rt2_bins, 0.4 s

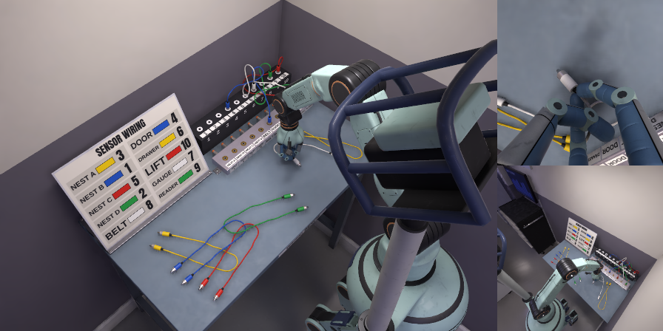R 452 -108 34, -15 -2 -99, 98 15 -15, 12, tips 0 28 100, 7 0 142, -8 0 142. Base. Camera -89 673 1240, 41 -43 -80, -72 -70 0

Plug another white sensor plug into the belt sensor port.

0 138 126 170 89 108 120 223 128 128 128 128 128 128 128 128 128 128 128 128
